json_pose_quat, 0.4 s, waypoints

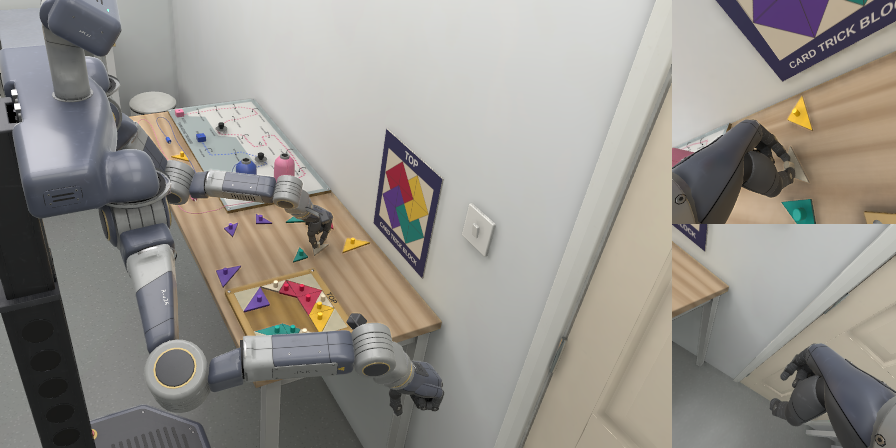R 476 -559 143, 0 0 -100, 100 0 0, 18, tips 15 24 125, 15 70 126, 7 43 74, -10 40 66, -22 39 60. L 603 91 23, 0 0 -100, -93 -38 0, 1, tips 15 -34 124, 16 -57 125, 6 -44 70, -10 -40 62, -21 -39 56. Base. Camera -54 -1153 1094, 40 71 -58, 89 -44 8
{"right": {"position": [0.476, -0.559, 0.143], "rotation": [0.001, -0.707, -0.707, 0.001], "gripper": 0.018, "thumb": [0.015, 0.024, 0.125], "index": [0.015, 0.070, 0.126], "middle": [0.007, 0.043, 0.074], "ring": [-0.010, 0.040, 0.066], "little": [-0.022, 0.039, 0.060]}, "left": {"position": [0.603, 0.091, 0.023], "rotation": [0.001, 0.830, -0.557, 0.001], "gripper": 0.001, "thumb": [0.015, -0.034, 0.124], "index": [0.016, -0.057, 0.125], "middle": [0.006, -0.044, 0.070], "ring": [-0.010, -0.040, 0.062], "little": [-0.021, -0.039, 0.056]}, "base": [0.000, 0.000, 0.000]}

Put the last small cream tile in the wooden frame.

{"right": {"position": [0.476, -0.559, 0.144], "ring": [-0.010, 0.040, 0.065], "little": [-0.021, 0.039, 0.059]}, "left": {"position": [0.602, 0.089, 0.051], "gripper": 0.000, "thumb": [0.016, -0.039, 0.123], "index": [0.017, -0.053, 0.124], "middle": [0.006, -0.044, 0.067], "ring": [-0.010, -0.041, 0.060], "little": [-0.020, -0.040, 0.055]}}
